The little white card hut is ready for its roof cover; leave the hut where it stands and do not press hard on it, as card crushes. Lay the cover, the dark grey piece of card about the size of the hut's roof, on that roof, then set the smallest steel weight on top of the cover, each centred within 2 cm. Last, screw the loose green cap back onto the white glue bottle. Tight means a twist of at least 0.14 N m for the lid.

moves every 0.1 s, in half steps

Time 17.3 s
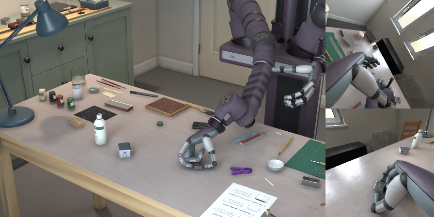C525 R528722604494579439400500509020t515516622i515568622m507535580r491532570l478532563e596652716 L596656629402519491483459590114t515524637i521391641m504391641r487390636l472389618e670557691

hold
Rt501506500i501495501
Rt501512500i501489501
Ri501489500
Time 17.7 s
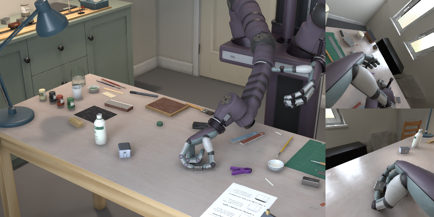C525 R528722604494579439400500509009t516524622i516560624m507535580r491532570l478532563e596652716 L596656629402519491483459590114t515524637i521391641m504391641r487390636l472389618e670557691

Ri500498500
Rt499494499i500498498r500500499
Rt499497498i501494496m500500497r500501497l500500498
Rt500501499i502492496m500500496r500500496l500500497
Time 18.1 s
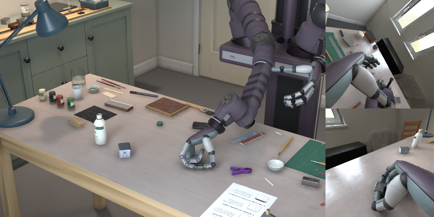C525 R528722604494579439400500509011t515520621i516557622m507535578r491533568l478532561e596652716 L596656629402519491483459590114t515524637i521391641m504391641r487390636l472389618e670557691

Rm500500496r500500496l500500497
Rt501507499i501492498m500500496r500501496l500501497
Ri501491497m500500496r500501496l500501497
Rt500506498m500500496r500501497l500501497
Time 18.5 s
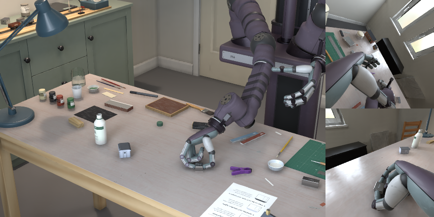C525 R528722604494579439400500509009t516522622i516558623m507535572r491534563l478533557e596652716 L596656629402519491483459590114t515524637i521391641m504391641r487390636l472389618e670557691

Ri502490496m500500496r500501497l500501497
hold
Rm500501496r500501497l500501497
R499496503
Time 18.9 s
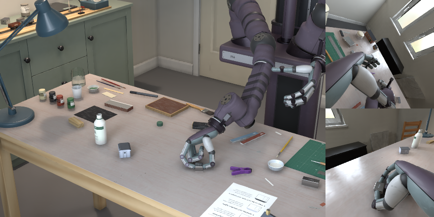C525 R528722604494579439400500509009t516523622i517558623m507536567r491535559l478534553e596652716 L596656629402519491483459590114t515524637i521391641m504391641r487390636l472389618e670557691

R495480503500498500500m500501498r500501498l499501498
R486458508500496500500m500502499r500502499l499501499
R465434515498492501500
R442424527499488498500
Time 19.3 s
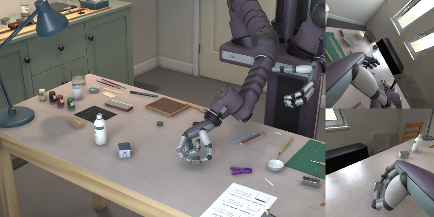C525 R525716605496579439400500507010t516523622i517558624m507538566r491537558l477535552e598646715 L596656629402519491484459590114t515524637i521391641m504391641r487390636l472389618e670557691

R414436538499488498500
R395458546500488500500
R385480552500488500500
R381486554500488500500
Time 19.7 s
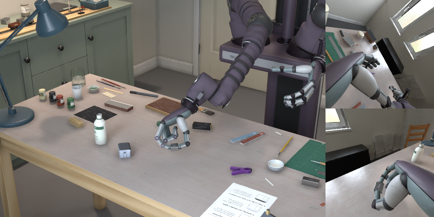C525 R508708613501579439400500499010t516523622i517558624m507538566r491537558l477535552e591632712 L596656629402519491484459590114t515524637i521391641m504391641r487390636l472389618e670557691

R381488554500490500500
R380490555500490500500
R380492553500490500500
R380492553500490500500
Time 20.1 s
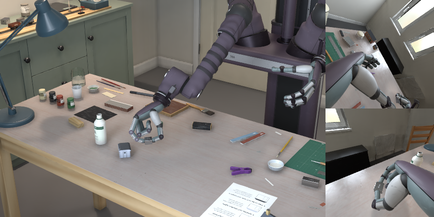C525 R486706622505579439400500492010t516523622i517558624m507538566r491537558l477535552e571623713 L596656629402519491483459590114t515524637i521391641m504391641r487390636l472389618e670557691

R390496549498490501500
R403500544498490501500
R425506534498492501500
R445510525499494498500
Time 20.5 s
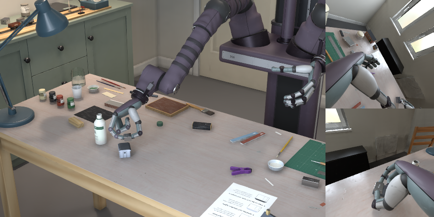C525 R467707630509579440401500486010t516523622i517558624m507538566r491537558l477535552e551619719 L596656629402519491483459590114t515524637i521391641m504391641r487390636l472389618e670557691

R470508515
hold
hold
hold
R500506496501500502500
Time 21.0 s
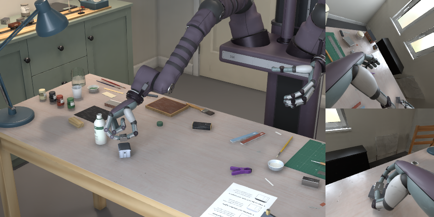C525 R465708632510579439401501485010t516523622i517558624m507538566r491537558l477535552e546620721 L596656629402519491483459590114t515524637i521391641m504391641r487390636l472389618e670557691

R502516487
R502522487
R500520493
R500516500
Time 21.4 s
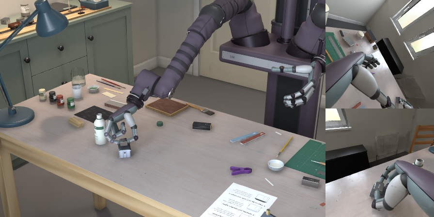C525 R465711629509579440401500485010t516523622i517558624m507538566r491537558l477535552e547625721 L596656629402519491483459590114t515524637i521391641m504391641r487390636l472389618e670557691

R501512502498500501500
hold
Rt500504498i501492496
Rt500501499i500497499
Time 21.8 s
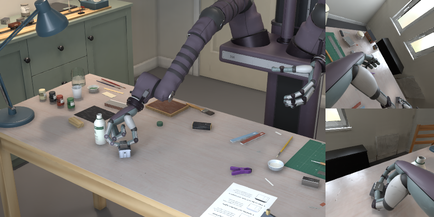C525 R465713629509579439401500485010t516523622i517558624m507538566r491537558l477535552e547627721 L596656629402519491483459590114t515524637i521391641m504391641r487390636l472389618e670557691

Rt500499500i500501500
Rt500496500i500503500
Rt499494501i500505500
Rt499492499i499510499m500498506r500498505l501498504
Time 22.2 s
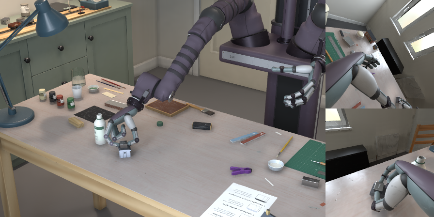C525 R465714629509579439401500485016t516519623i516561624m507538566r491537558l477535552e547627721 L596656629402519491483459590114t515524637i521391641m504391641r487390636l472389618e670557691

Rt499497499i499507499m500497509r500496508l501497507
Rt500500499i499503499m500498509r500496508l501497507
R499496503t500499500i499502500m500499507r500498506l500499505
R500480507t500499500r500499504l500500503
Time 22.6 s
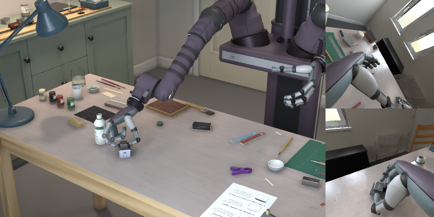C525 R465714629509579439401500485022t515515622i515569623m507535577r491532567l478532560e547627721 L596656629402519491483459590114t515524637i521391641m504391641r487390636l472389618e670557691

R497462515i500501500m500500503l500500502
R495442531
R494436545r500500501
R492438551
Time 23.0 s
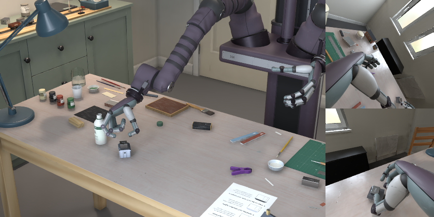C525 R464705634509579439401499485023t515514622i515570623m507535580r491532570l478532562e546616722 L596656629402519491484459590114t515524637i521391641m504391641r487390636l472389618e670557691

R495450547
R497468532
hold
hold
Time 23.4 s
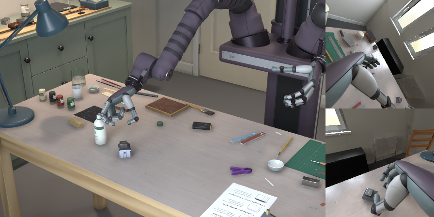C525 R463699640509579439401499485023t515514622i515570623m507535580r491532570l478532562e545606725 L596656629402519491483459590114t515524637i521391641m504391641r487390636l472389618e670557691

hold
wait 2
Lr500502500
Li501500500m501500500r500525500l499510505
Li502500500m502500500r501559483l499545506
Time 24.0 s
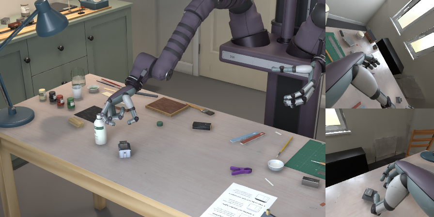C525 R463699640509579440401500485023t515514622i515570623m507535580r491532570l478532562e545606725 L596656629402519491483459590114t515524637i521391641m504391641r487399636l472392620e670557691

Li502500500r503567452l503575481
Lr504543440l506561447
Li501500500r502515463l505526445
Ll503502471
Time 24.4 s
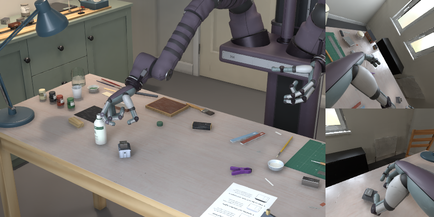C525 R463699640509579439401500485023t515514622i515570623m507535580r491532570l478532562e545606725 L596656629402519491483459590114t515525637i523391641m506391641r491467577l477470574e670557691

Lr500501493l502500492
R503498505 L498500504t500495502i500506500m500506500r500500494l501499495
R512496516497502499500 L486508508501506497500t500489502i500512500m500512500
R523492528493502500500 L470518512501512495500t500489502i500512500m500512500
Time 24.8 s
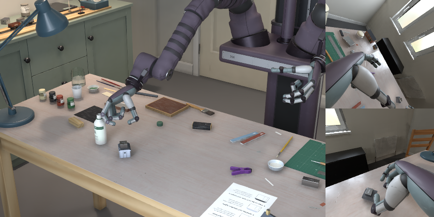C525 R464699641509579439401500485023t515514622i515570623m507535580r491532570l478532562e545605725 L595657630402520492484459590106t515519639i524398641m506398640r491468570l478469563e670557690

R536490542488504500500 L451532519504522491500t500487500i500512500m500512500
R540492553486504499500 L435544528505528488500t500488500i500512500m500512500
R533492566483506498500 L420556537504536484500t500489500i500512500m500512500
R519494577480506498500e477456532 L408566544503540477500t500489500i500512500m500512500
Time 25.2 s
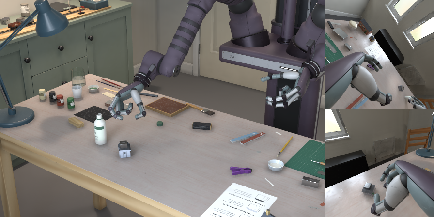C525 R470697649507573432401499488023t515514622i515570623m507535580r491532570l478532562e547596728 L584665635404526509496458590073t515502640i524414641m506414641r491468570l478468563e663561685

R497498580477506497500e457470538 L405574548503542473500t500488500i500512500m500512500
R478502577477504497500 L403576551499544470500t500490500i500512500m500512500
R458506572479504496500 L405578552497546467500t500493500i500505500m501506500
R447506568480504498500 L405580555492546466500t500495500i500505500m501505500
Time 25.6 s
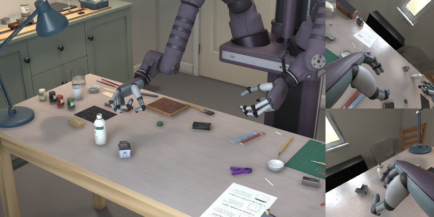C525 R467697662505564423400499492023t515514622i515570623m507535580r491532570l478532562e538591735 L567680645416542534514456589046t515489640i524428641m506428641r491468570l478468563e649568679

R441508562480506498500 L405578555487548461500t500495500m500504500
R438508552481506499500e440528537 L405576555482548460500i499506499m500506499r500500499l500500499
R436510541483504498500e447538528 L402566554474548459500t500501500i500501500m500501500r501500500l499500500
R435512528483504498500 L399558553468548461500t500495499i500503499m500503499
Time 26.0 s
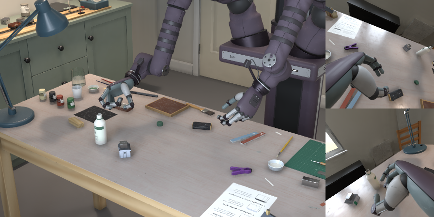C525 R456698672503554416400499495023t515514622i515570623m507535580r491532570l478532562e527595742 L551696656443564551531459586037t515485640i523433640m507433640r491468570l478468562e627574681

R439512514483504498500 L396542553463550464500t500499499i500499500m500498500r500500501
R444512502486504499500 L394528552458550467500l501500500
R455510494487504498500 L390516554454548469500t500502501m500498501
R465506490490504499500 L387510556452546472500
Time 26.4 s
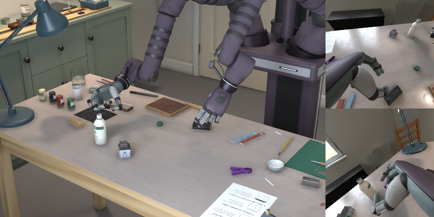C525 R445700672502546411400500498023t515514622i515570623m507535580r491532570l478532562e520604745 L533703665475585546550471581037t515484639i523433640m507432640r491468570l478468563e600580703

R480504493 L385510561450544478500e390564662
L387512565452544484500e412572652
L397512566456540488500e434574635
L408512564461536492500e451574616
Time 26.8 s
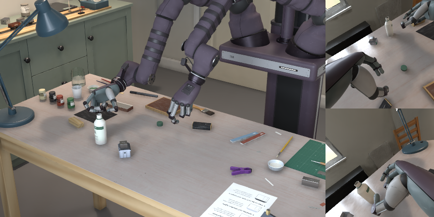C525 R442701671501544410400500499023t515514622i515570623m507535580r491532570l478532562e519607746 L513706675495597523570487571037t515485640i523432640m507432641r491468570l478468563e583591730

L420512562466530497500
L430512559469528499500
L446508550477522500500
L461506536484516500500
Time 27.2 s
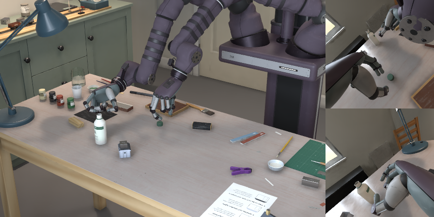C525 R442701671501544410400500499023t515514622i515570623m507535580r491532570l478532562e519607746 L500709684500600505580497559037t515485640i523432640m507432641r491468570l478468563e578602746

L479502519491508501500
hold
L501498502
hold
hold
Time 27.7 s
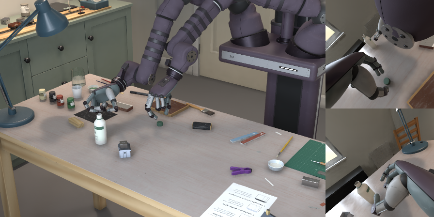C525 R442701671501544410400500499023t515514622i515570623m507535580r491532570l478532562e519607746 L496709687500600500583500555037t515485640i523432640m507432641r491468570l478468563e577605750

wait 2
L504496500
R504496500
L504496500
hold
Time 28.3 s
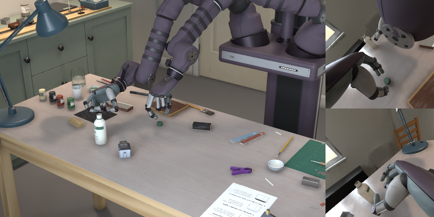C525 R442701671501544410400500499023t515514622i515570623m507535580r491532570l478532562e519607745 L497709687500600500583500555037t515485640i523432640m507432641r491468570l478468563e577604749

hold
hold
Rt501497504i500505505m500500505r500500501
Rt502488513i501517513m499504523r500500515l500497507
Rt502474517i502525515m497535551r498514544l498499534
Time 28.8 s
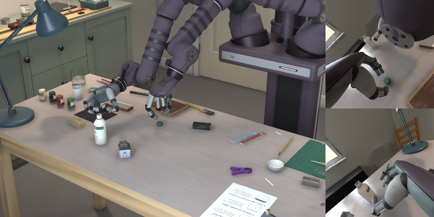C525 R442701671501544410400500499040t516505632i515583634m506537599r491531582l478529568e519607745 L497709687500600500583500555037t515485640i523432640m507432641r491468570l478468563e577604749

Rt501468510i504530510m497561551r497549560l493529558
Ri505520504m499564529r497574543l492572547
Rt498491498i504511501r499551517l495571518
Rt498496499m500516500r500521501l501544494
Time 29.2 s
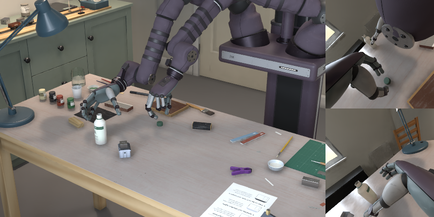C525 R442701671501544410400500499114t516478638i521609641m504606641r488600637l470601623e519607745 L497709687500600500583500555037t515485640i523432640m507432641r491468570l478468563e577604749

Rr500511499l502516493
Rm500502500
hold
Rl500504498 Le500498493
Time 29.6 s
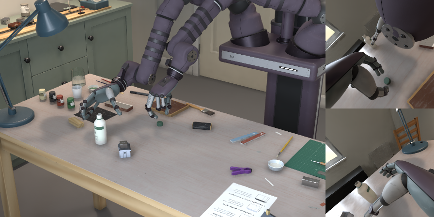C525 R442701671501544410400500499114t515475637i521610641m504609641r488610636l472607620e519607745 L497709687500600500583500555037t515485640i523432640m507432641r491468570l478468563e577604749

Le502492487
Le503486482
hold
Le502488480
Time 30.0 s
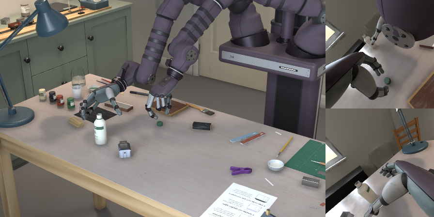C525 R442701671501544410400500499114t515476637i521610641m504609641r488610636l472611618e519606745 L497709687500600500583500555037t515485640i523432640m507432641r491468570l478468563e578602747

R502500496t500512503i500491500m500492500r500492500l501494502 L502502499t500498500i500501501m500501500
R503508482t500517503i500488500m500488500r500488500l501489502 L500512496
R505518465i500489500m500488500r500488500l500487501 L497524495i500501500
R505524453i500489500m500488500r500488500l500488500 L496530498
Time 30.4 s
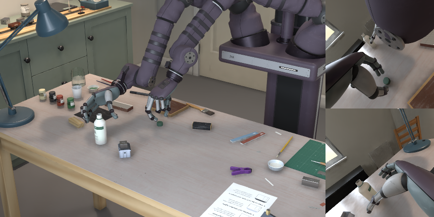C525 R442702668501544410400500499092t515490640i521598641m504597641r488598636l473599621e519609744 L496711687500600500583500555035t515483640i523433641m506433641r491468570l478468563e578603745

R505524449t500502500i500488500m500488500r500488500l500488500 L499530498
R505516449i500489500m500488500r500488500l500489500 L501528497
R504510451t500487498i500488500m500488500r500488500l500490500 L502524499
R503496501i500488500m500489500r500489500l500495500 L503498501
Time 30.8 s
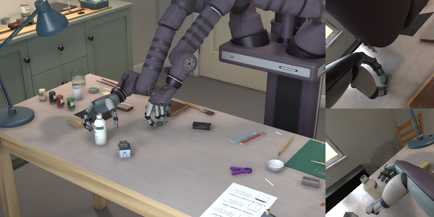C525 R443707658501544410400500499080t515485640i521580641m504579641r488580636l473582621e521616740 L496717686500600500583500555035t515483640i523434641m506433641r491468570l478468563e576607744

Rt500506500i500501500m500502500r500498500l500499500
hold
R504498502
hold
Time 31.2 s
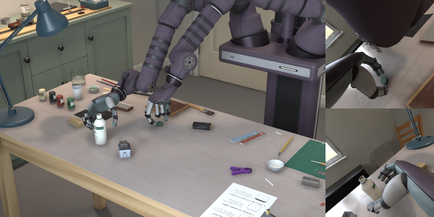C525 R443706661501544410400500499073t515495641i521583641m504583641r488580636l473582621e521615741 L496716686500600500583500555035t515483640i523434641m506433641r491468570l478468563e577606744

Rt500501500
Rt501510500i500495499m500497499
R503496501t500501499i500495500m500495500r500496500l500496500
Rt500506499i500495500m500495500
Rt500509499i500495500m500495500
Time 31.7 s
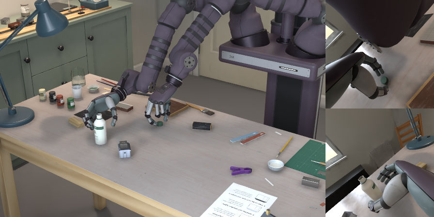C525 R443706661501544410400500499063t515500640i521578641m504579640r488577636l473579621e521615741 L496716686500600500583500555035t515483640i523434641m506433641r491468570l478468563e577606744

Rt500506500m500498500
Rt501517499i500489498m500494499
Rt500501500i500499500m500499500
Rt500510499i500496499m500496499 Lm500501500
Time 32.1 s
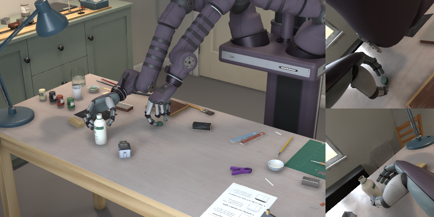C525 R443706661501544410400500499042t516514640i521570639m504573640r488576636l473578621e521615741 L496716686500600500583500555035t515483640i523434641m506433641r491468570l478468563e577606744

Rt499495500i500505501m500501500 L503502501
L502506499
Rm500502501 L502508499
L502508499
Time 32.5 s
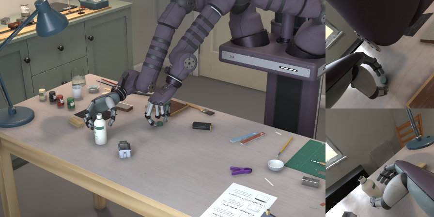C525 R443706661501544410400500499049t515510640i521574640m504574640r488576636l473578621e521615741 L496717686500600500583500555034t515483640i523434641m506434641r491468570l478468563e576607744

hold
hold
hold
Lt500487500i500512500m500512500
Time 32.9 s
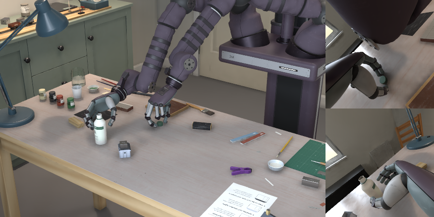C525 R443706661501544410400500499050t515510639i521574640m504575641r488576636l473578621e521615741 L496718686500600500583500555033t515482640i523434641m506434641r491468570l478468563e576608744

hold
Lt500489500i500511500m500511500
Lt500492497i499503498m500503497r500500499l500500499
Lt502479493i498507496m499507495r500500496l500500497
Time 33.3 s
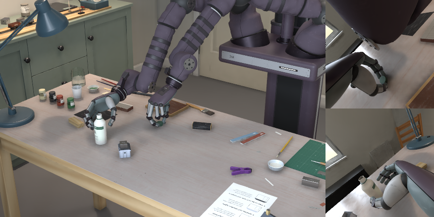C525 R443706661501544410400500499050t515510639i521574640m504575641r488576636l473578621e521615741 L496718686500600500583500555017t515474640i524443641m507443641r491468570l478468562e576608744

Lt503469488i497512493m499512492
Li498514493m499513493r500500496l500500497
Lt502471489i498517493m500516493r500499496l500499497
Lt502472490l500499497
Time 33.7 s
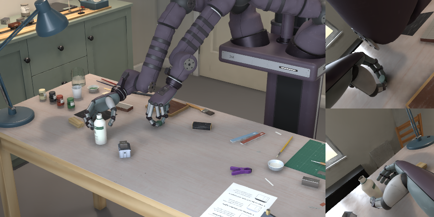C525 R443706661501544410400500499050t515510639i521574640m504575641r488576636l473578621e521615741 L496718686500600500583500555014t515471639i525442640m507442640r491467564l478468557e576608744

Lr500499497l500499497
Lr500499497l500499497
hold
Rt500494500i500506500m500506500r500505500l500506500 L505490497m498516492r500499497l499499498
